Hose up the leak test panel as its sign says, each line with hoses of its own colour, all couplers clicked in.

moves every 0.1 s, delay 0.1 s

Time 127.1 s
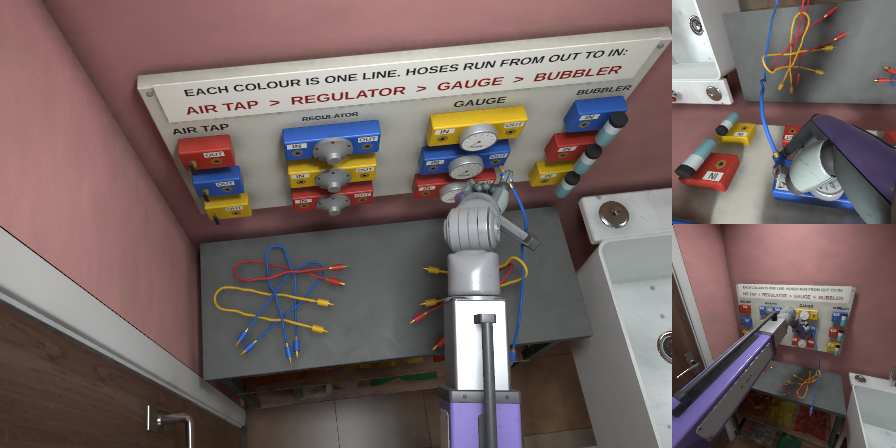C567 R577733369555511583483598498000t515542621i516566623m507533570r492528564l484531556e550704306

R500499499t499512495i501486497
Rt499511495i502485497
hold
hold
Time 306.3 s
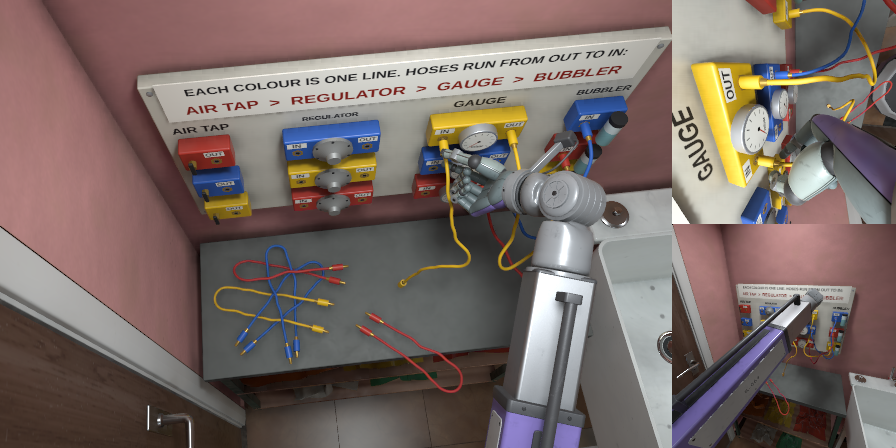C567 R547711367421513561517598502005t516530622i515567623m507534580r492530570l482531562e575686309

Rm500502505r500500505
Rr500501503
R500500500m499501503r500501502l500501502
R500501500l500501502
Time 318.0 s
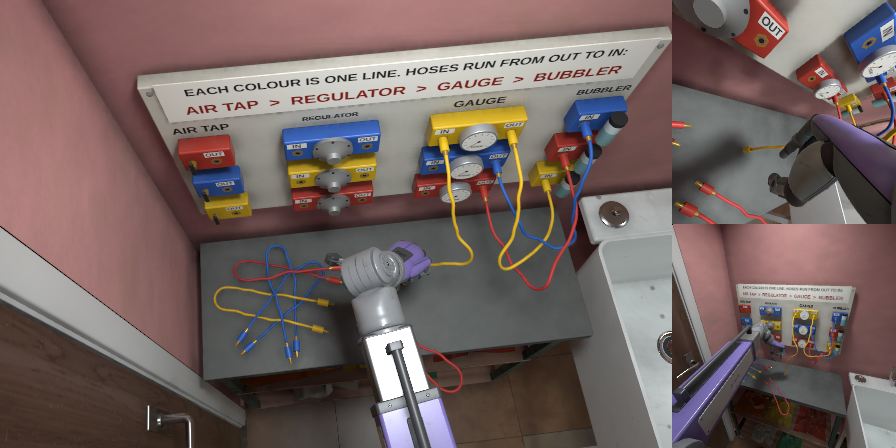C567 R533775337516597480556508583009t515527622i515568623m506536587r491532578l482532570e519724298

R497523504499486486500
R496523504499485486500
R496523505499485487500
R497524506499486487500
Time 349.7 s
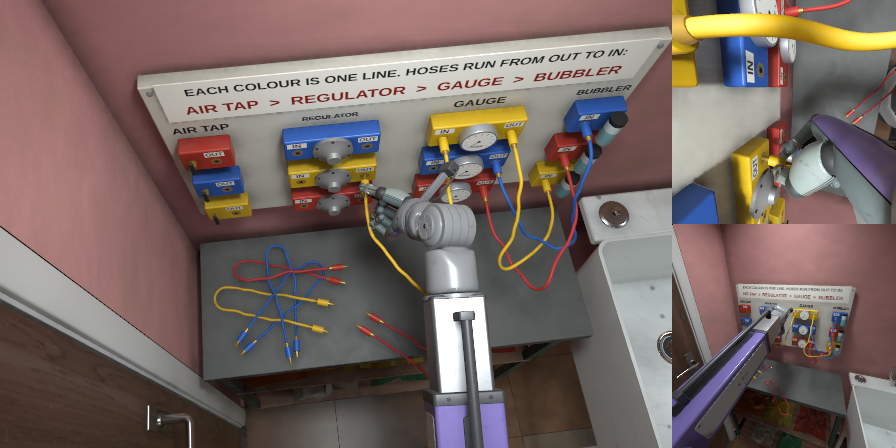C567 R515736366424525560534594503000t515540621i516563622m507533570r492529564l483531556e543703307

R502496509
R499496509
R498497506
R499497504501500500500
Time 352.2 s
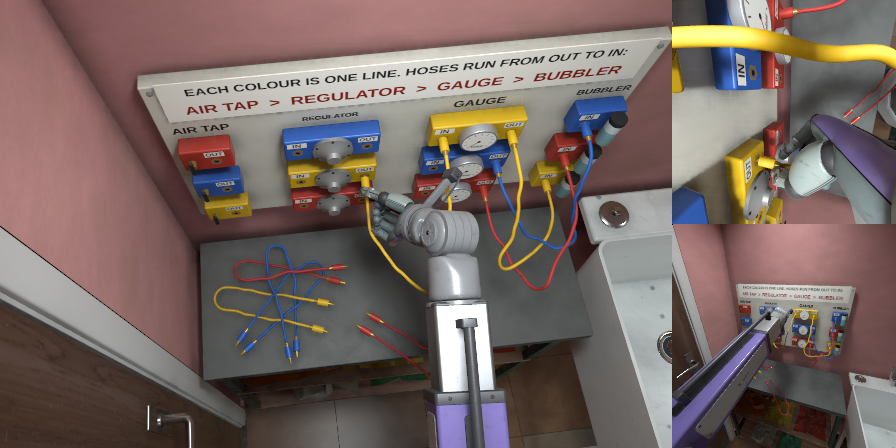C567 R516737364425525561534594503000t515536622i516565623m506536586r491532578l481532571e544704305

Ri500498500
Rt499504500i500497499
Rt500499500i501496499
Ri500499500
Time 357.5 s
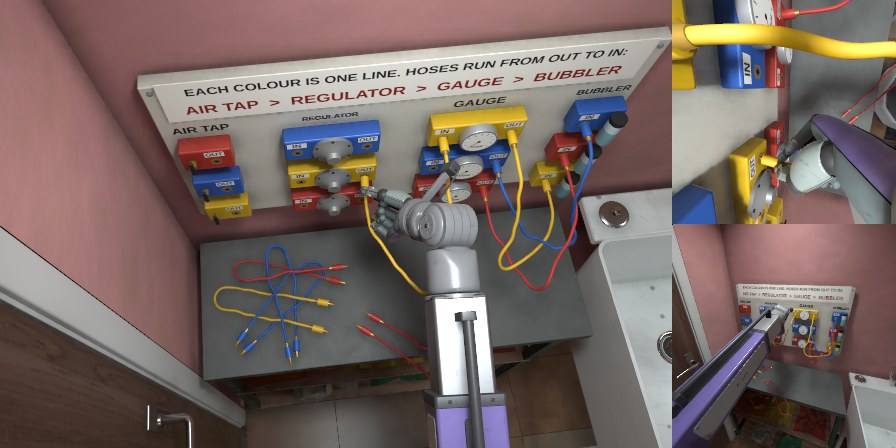C567 R516735365425527560534594501000t513543621i516559622m507533571r492528564l483530556e543702307

R494501509
R495499509
R495498510
R497499510
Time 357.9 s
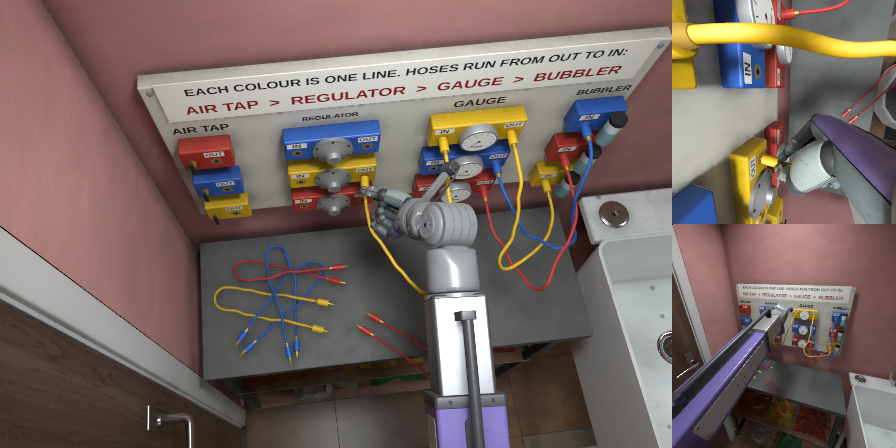C567 R516735365425527560535594501000t513543621i516560622m507533571r492528564l483530556e543702308

R498500510
R497501510
R496501510
hold
hold
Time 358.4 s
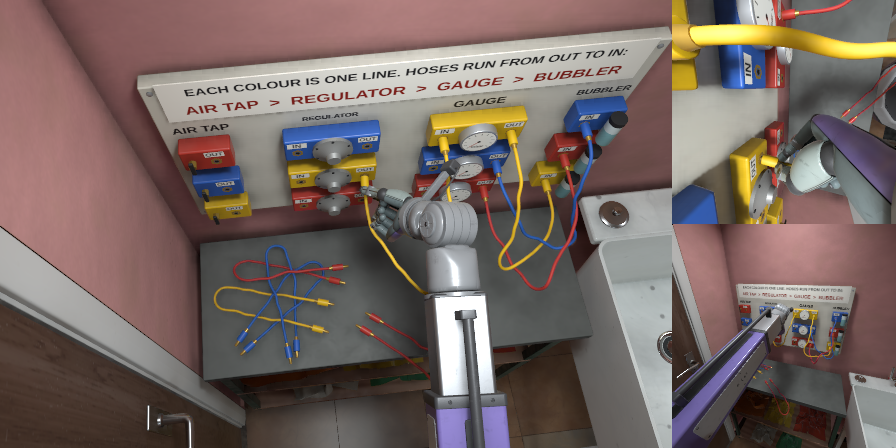C567 R516735365425527560534594501000t513543621i516560622m507533571r492528564l483530556e543702308

R496500510
R497499510
R498499510
R498498511
R498499510
R498500508
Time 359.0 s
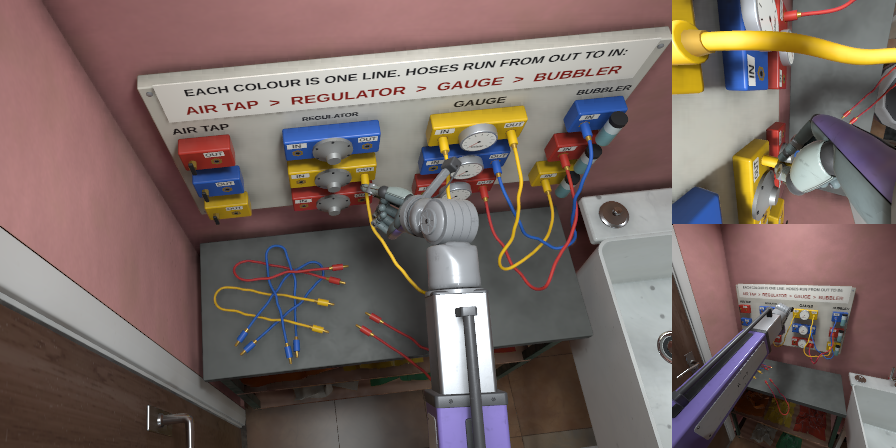C567 R516735366425527560535594501000t513543621i516560622m507533571r492528564l483530556e543702309

R496501508
hold
R495500508
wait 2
R497501504
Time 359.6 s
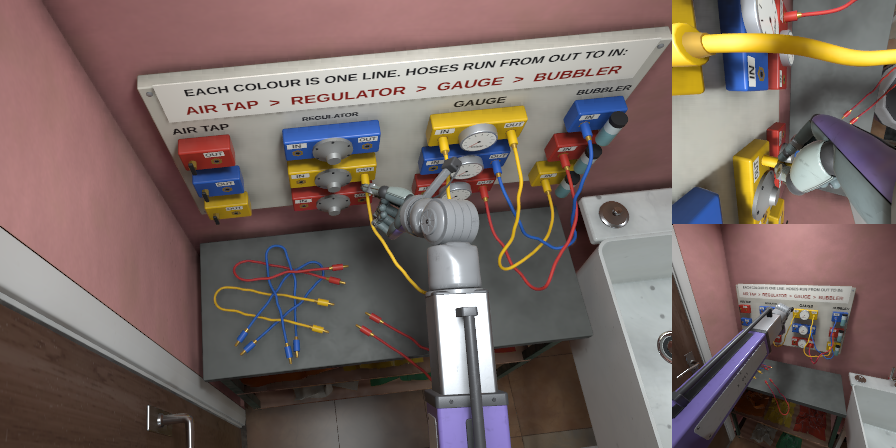C567 R516735366425527560535594501000t513543621i516560622m507533571r492528564l483530556e543702309

R498501500
R500501497
R501500494
R501500494
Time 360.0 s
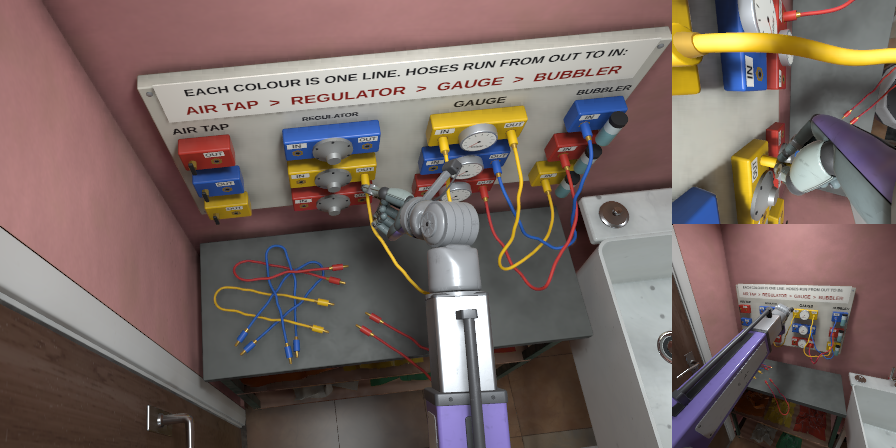C567 R516735365425527560534594501000t514543621i517559622m507532571r492528564l483530556e543702307

hold
hold
R500499498
R500500499t503516492i503481493m500500503r500501502l500500502
R500500499t501498498i500498499m500500507r499502506l500501508
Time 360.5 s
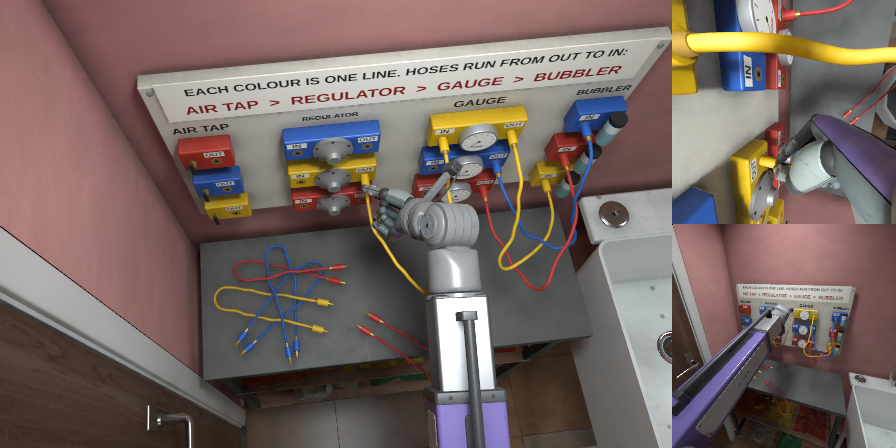C567 R516736365425526560534594502000t515542622i517558621m507532571r492528564l483530556e543702307

Rt500487500i498510501m500503513r500501507l499501509
Rt499485500i496512501m500503512l499502512
Ri496511501m500503509r500500506l500502509
R503499496t499495501i498504501l500501507
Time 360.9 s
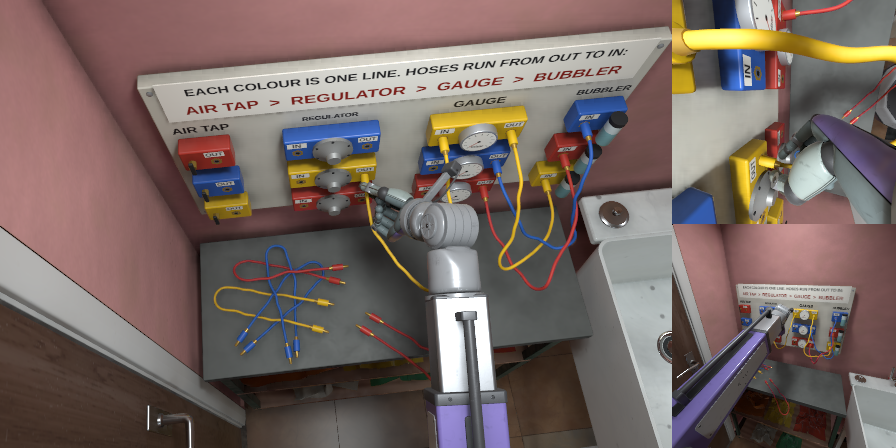C567 R516736365425526560534594502007t515529622i516567622m507535584r492530573l482531567e543702307

R505498492t500499500r499501503l500502505
R509497486i500499500r499501502l501502504
R511495481l501502503
R511487477
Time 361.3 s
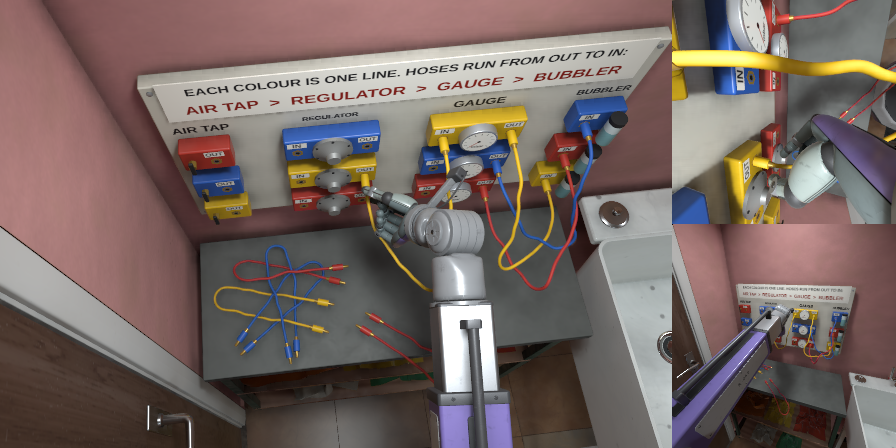C567 R518735361425526560534594502011t515527622i515569623m507536587r491531579l481533573e545702304

R509481477r500500499l501500499
R505485485
R502494494l501499498
hold
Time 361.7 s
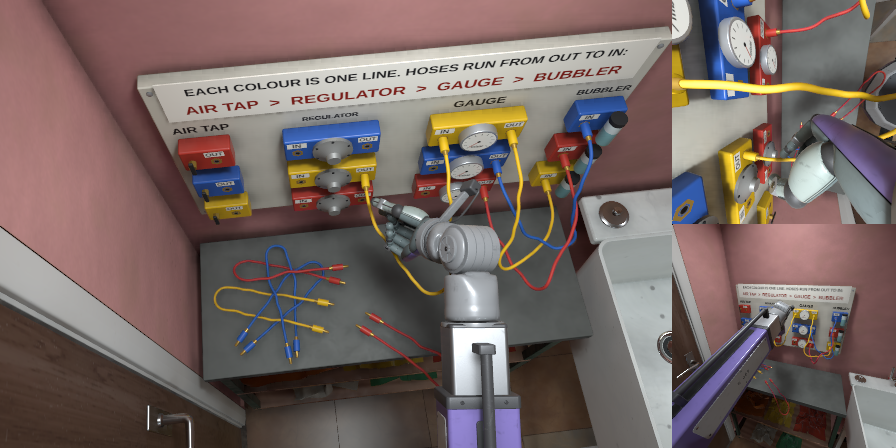C567 R521730354425526560534594502010t515527622i515568623m507536587r491532579l481533572e547698296

Rl501500499
hold
R502498496501498499500
R504495491502495498500t501507499i501493499m500500498r500499498l501500499
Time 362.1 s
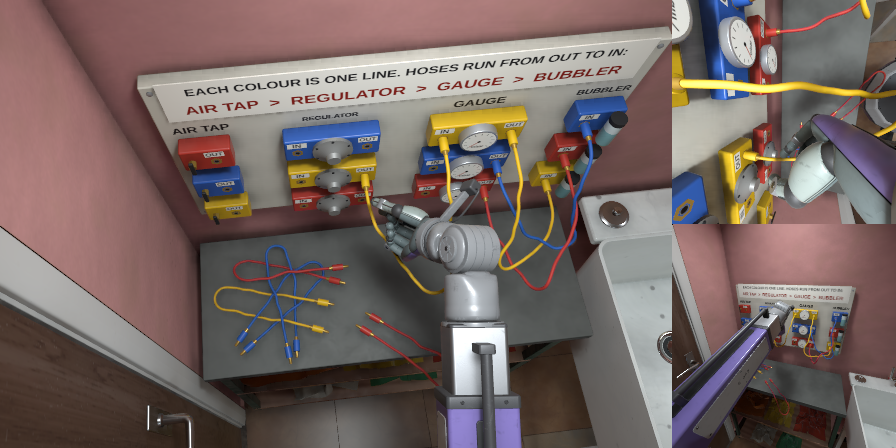C567 R521730354425526560534594502010t515527622i515568623m507536587r491531578l481532571e547698296

R504493487503491496500t500500501i500499500m500501500r500500499l501500500
R502492487505488495500t501504499i501496499m500500499r500500499l501500500
R499492489506486494500t501512496i502488497m500499496r500499496l501500497
R497492489507484494500t500498500i500502500m500500501r500500501l500500501
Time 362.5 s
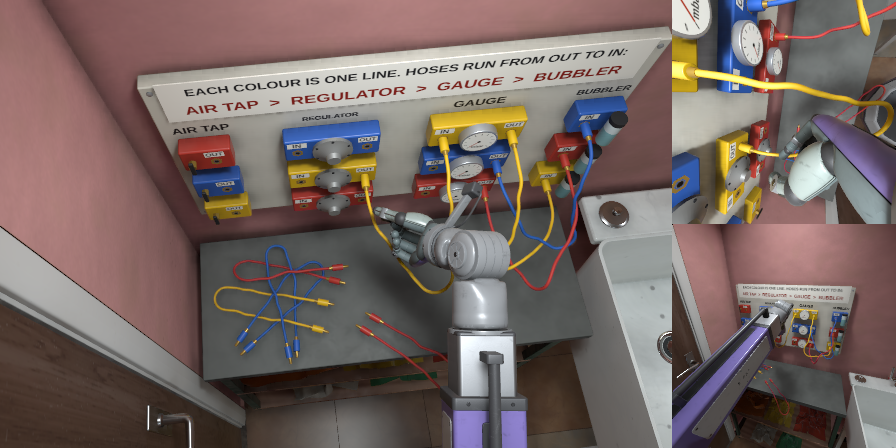C567 R522727349419528551539591512004t516530621i516564622m507536586r491531578l482532570e549696293

R496493490507483493500r500500501
R496494490507482493500l500501502
R495495491507483493500
R494496491508483494500
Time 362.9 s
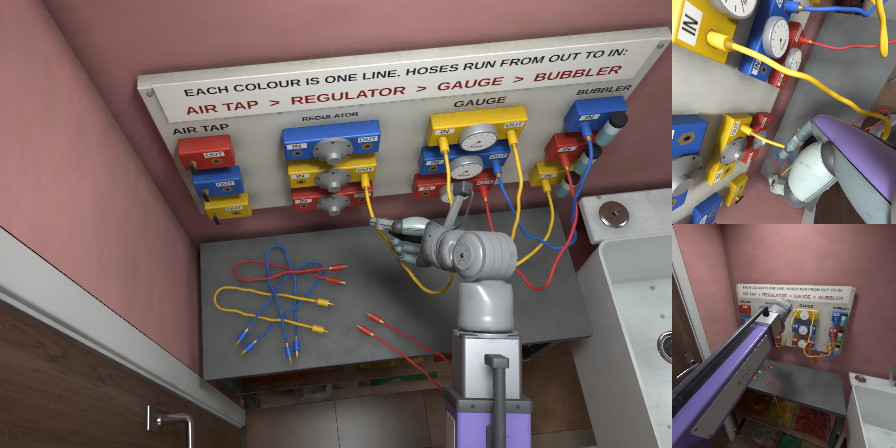C567 R520725344412533533543585530008t515528622i515567622m507536587r491531578l481532570e551694292

R493497490508483494500l501500500
R493498491508483494500
R492499491509483493500
R492500491509483494500
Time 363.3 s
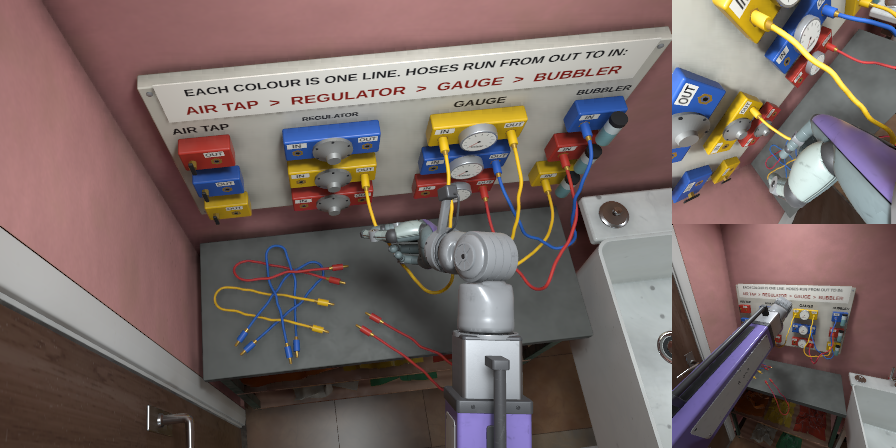C567 R516725340409538516541577549009t515527622i515567622m507536587r491531578l482532570e550694292

R492501491508483494500
R492502491508483494500
R491504491509483494500
R491505491509483495500
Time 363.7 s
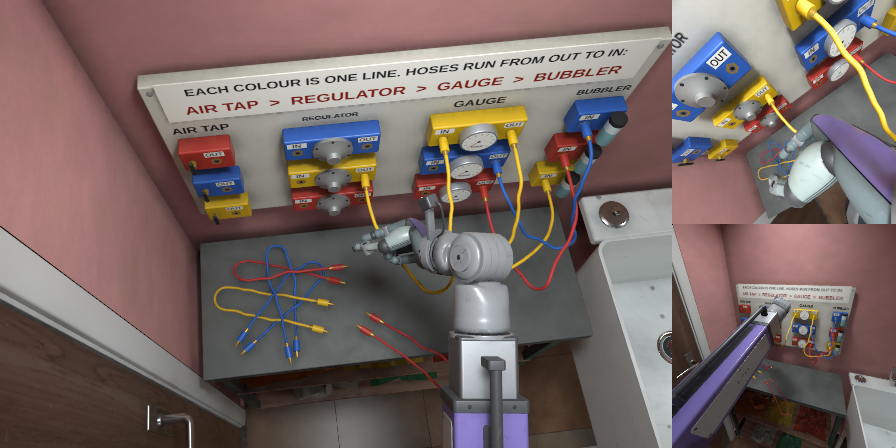C567 R513726336411546499533566567009t515527622i515567622m507536587r491531578l482532570e549694292

R491505491509483495500
R491506491509483494500
R491507490509483494500
R490509490509483495500
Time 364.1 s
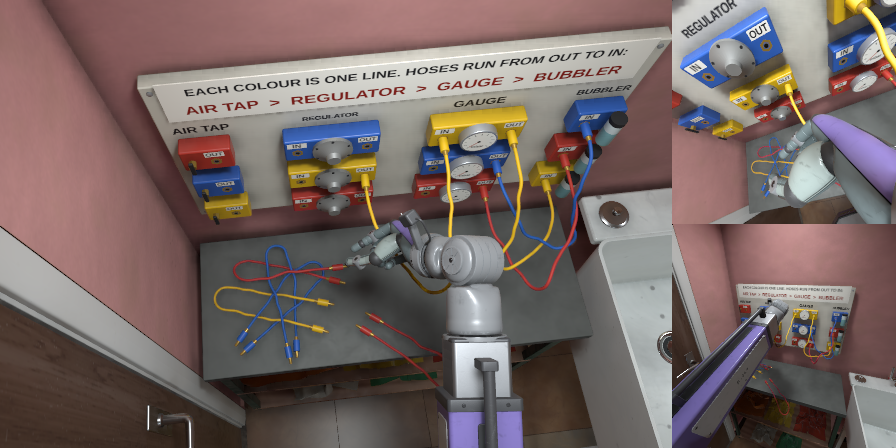C567 R509729332417554485520554581009t515527622i515567622m507536587r491531578l482532570e547696291

R490509490509483495500
R491510491509483495500
R491511491509483495500
R490512490509483495500
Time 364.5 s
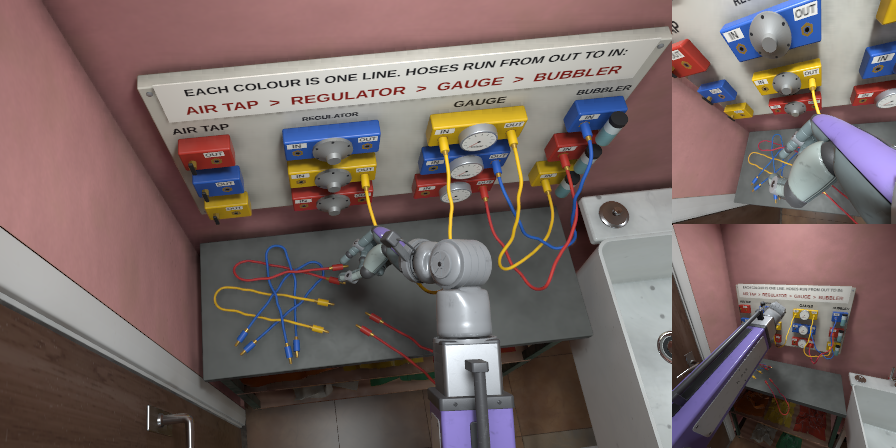C567 R505733328427563473503542590009t515527622i515567622m507536587r491531578l482532570e545699291

R490513490510484496500
R490514490510484496500
R491515490510483496500
R491515491509483496500
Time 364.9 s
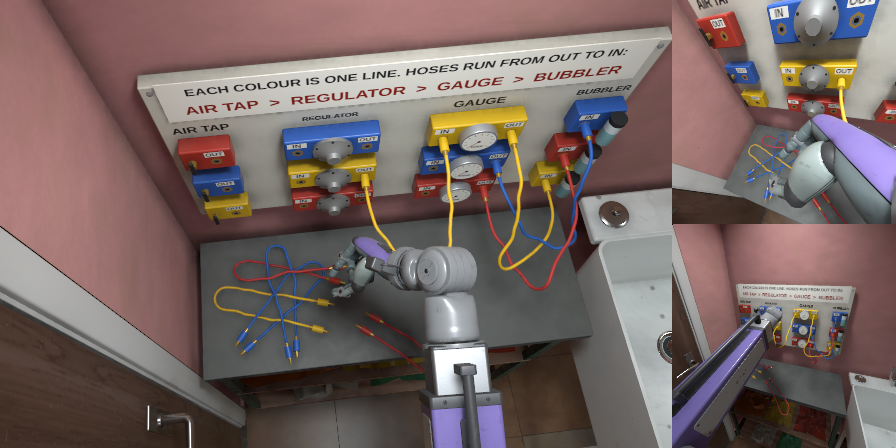C567 R501739324439571466484530594009t515527622i515567622m507536587r491531578l482532570e541703290

R491516491510483496500
R491517490510483496500
R491518490510483496500
R491518490510483496500
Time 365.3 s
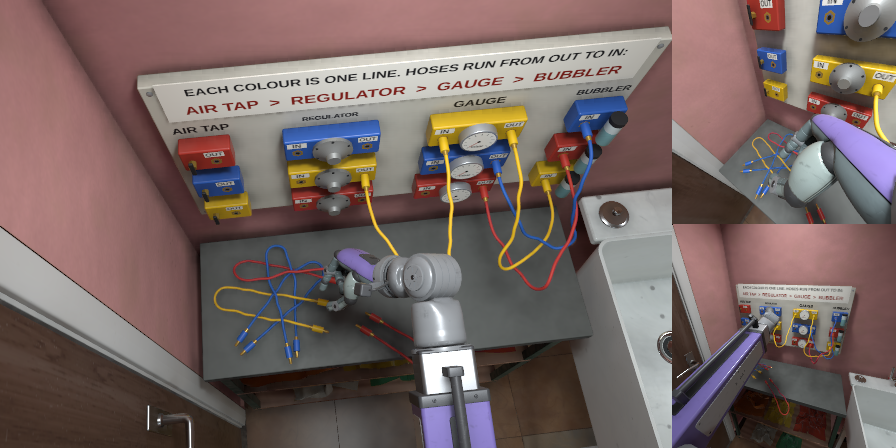C567 R497747320452580464463519591009t515527622i515567622m507536587r491531578l482532570e538708290

R492519491510483497500
R493519491510484497500
R493520491510484497500
R493520491510483497500
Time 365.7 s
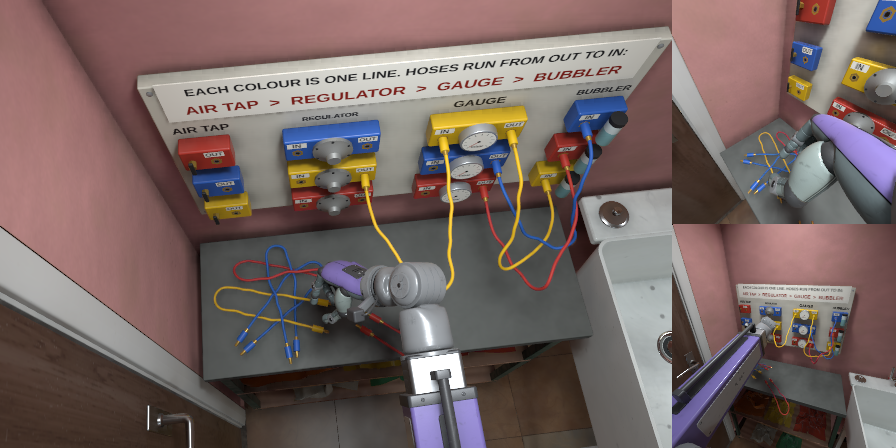C567 R494755317465587465443509581009t515527622i515567622m507536587r491531578l482532570e535714289

R494521491509483497500
R495522492510483497500
R495522492510483498500
R496522492510483498500
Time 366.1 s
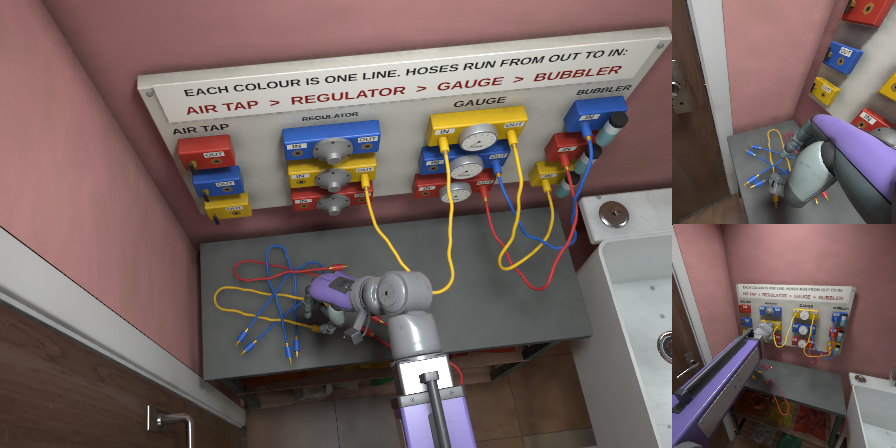C567 R492764314476593471425502566009t515527622i515567622m507536587r491531578l482532570e532720288

R497522493510483498500
R498522493509483498500
R498522494509482498500
R499522494510482499500
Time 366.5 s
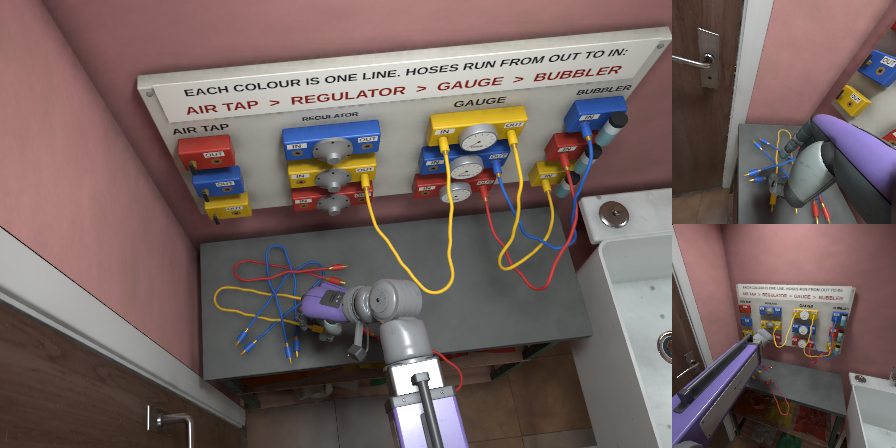C567 R490774311485597479411497546009t515527622i515567622m507536587r491531578l482532570e529727288

R500522495510482499500
R502521495509483499500
R503521496509483499500
R504521497509483500500
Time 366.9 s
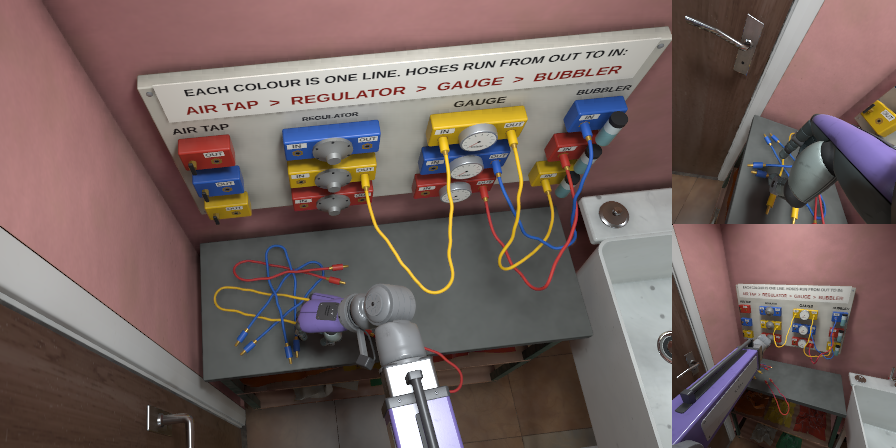C567 R491783310491599489403493522009t515527622i515567622m507536587r491531578l482532570e528734288

R505521498509482500500
R506520499509482500500
R508519500509482500500
R509518500509482501500
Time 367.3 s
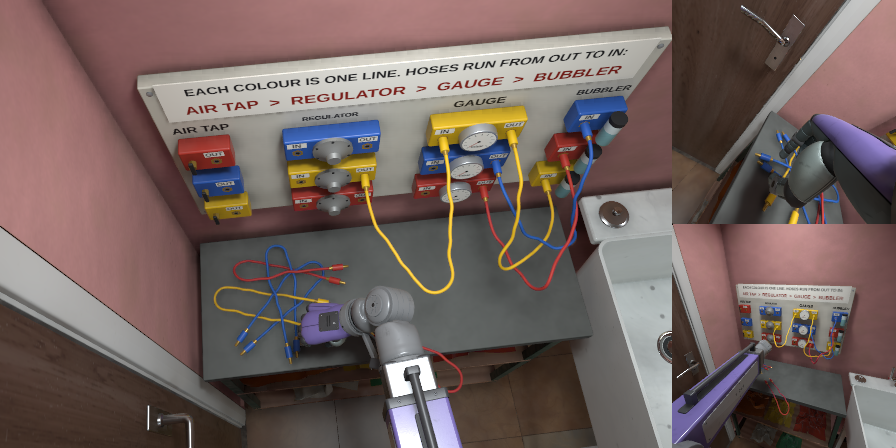C567 R492792310492600500400492496009t515527622i515567622m507536587r491531578l482532570e528740290

R511516501508482501500
R513515503508482501500
R514515504508482501500
R516514505508482502500
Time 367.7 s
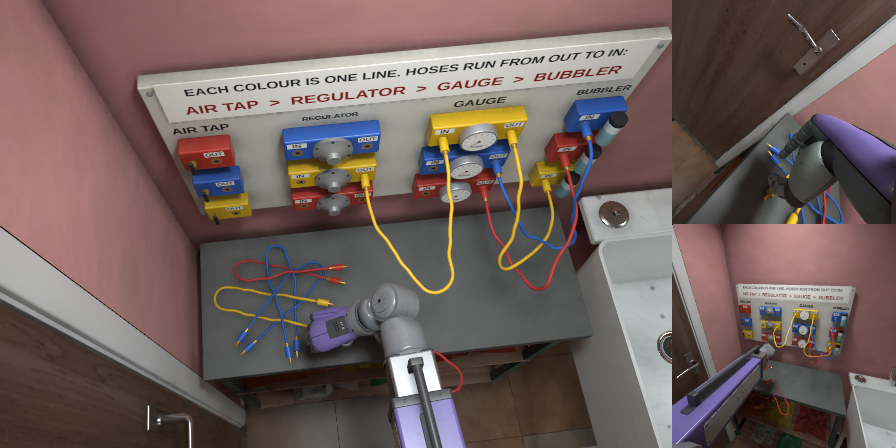C567 R497799311490599510405493470009t515527622i515567622m507536587r491531578l482532570e531746293

R518512507508482502500
R519510508508482502500
R521509509507481502500
R523507510507481503500
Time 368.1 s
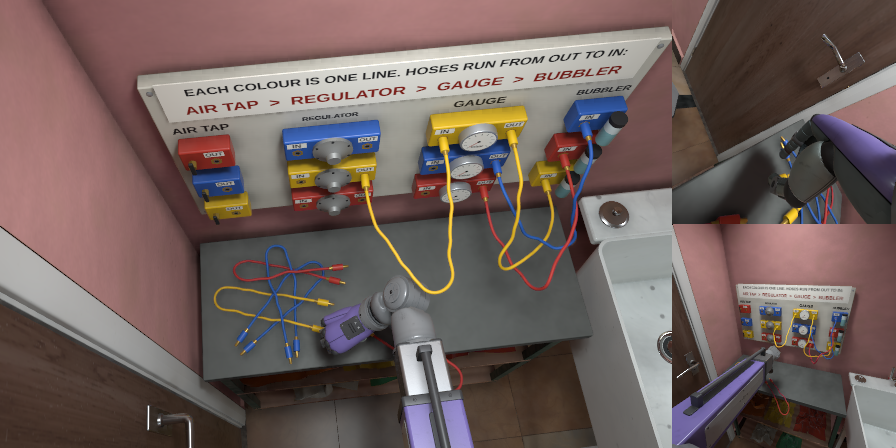C567 R504804314483597518416495446009t515527622i515567622m507536587r491531578l482532570e535751298

R525505512506481504500
R527503514506482504500
R528502516506482504500
R529500517506482504500
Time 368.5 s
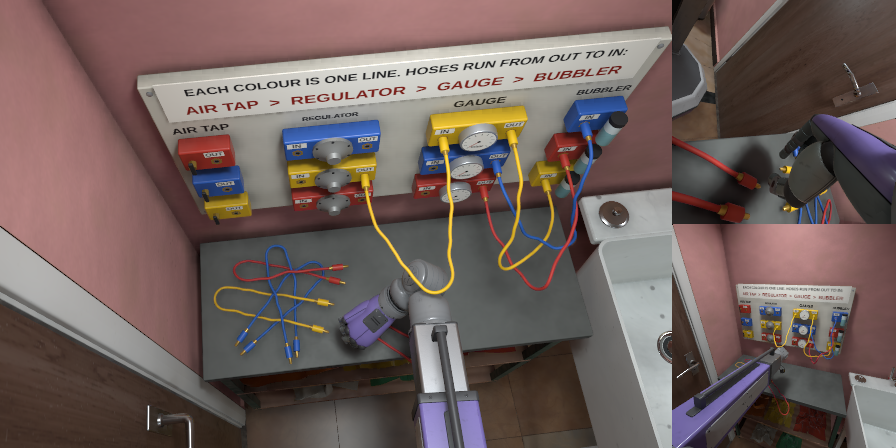C567 R513806319473594520433497426009t515527622i515567622m507536587r491531578l482532570e543753306

R530498517505482504500
R528497517505484504500
R523499515504487504500
R517502513503490503500
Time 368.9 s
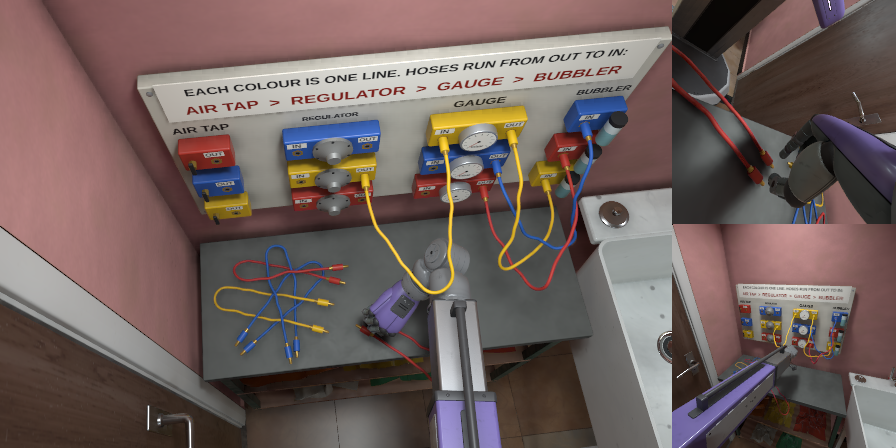C567 R525806326462590520453499412009t515527622i515567622m507536587r491531578l482532570e552754316

R511502509502493502500
R505501504
hold
hold
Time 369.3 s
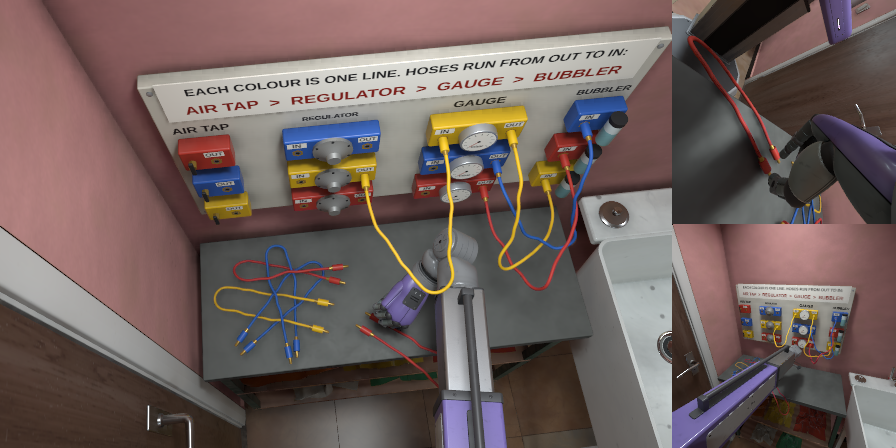C567 R528806329458589518461500408009t515527622i515567622m507536587r491531578l482532570e556755322

hold
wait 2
R498504497501503500500
R496509494502506499500
R495513494502508499500
